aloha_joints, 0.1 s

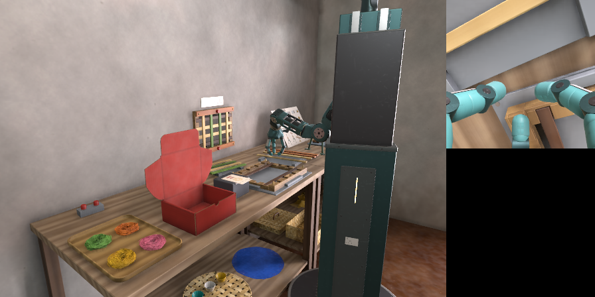R joints -69 22 89 -32 -78 -136, 318 421 78, 9 3 -100, -92 -37 -10, 34, tips 0 -26 153, 22 13 152, -21 12 152. Torso joints 713. Base. Camera -1279 55 492, 89 39 -23, 39 -92 -3
[-1.197, 0.377, 1.546, -0.563, -1.353, -2.369, 0.23, 0.000, -0.026, 0.153, 0.022, 0.013, 0.152, -0.021, 0.012, 0.152, 0.713, 0.000, 0.000, 0.000]

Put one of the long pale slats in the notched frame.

[-1.069, 0.483, 1.380, -0.592, -1.372, -2.257, 0.23, 0.000, -0.026, 0.153, 0.022, 0.013, 0.152, -0.021, 0.013, 0.152, 0.713, 0.000, 0.000, 0.000]
